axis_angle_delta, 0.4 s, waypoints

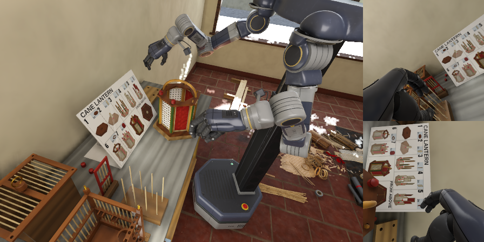R 565 -137 322, 15 -45 -88, 88 47 -9, 57, tips 15 12 124, 23 85 125, 6 83 125, -10 40 66, -22 39 59. L 401 369 336, 37 -8 -93, -91 19 -38, 30, tips 15 -24 125, 24 -69 125, 7 -69 125, -10 -40 66, -21 -39 60. Base. Camera 519 767 735, -10 -75 -65, -99 5 9

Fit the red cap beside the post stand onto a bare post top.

right position: 2.3 -7.7 -7.0; rotation: 0.94 0.34 -0.04 20.0; gripper: 3.8; thumb: 0.0 0.9 0.0; index: 0.0 -1.0 0.0; middle: 0.0 -0.9 0.0; ring: 0.0 0.0 -0.1; little: 0.0 0.0 0.0
left position: 0.0 0.0 0.0; rotation: 0.76 0.39 0.52 0.1; gripper: 3.0; thumb: 0.0 0.1 -0.1; index: 0.0 0.0 0.0; middle: 0.0 0.0 0.0; ring: 0.0 0.0 0.0; little: 0.0 0.0 0.0
base: 0.0 0.0 0.0
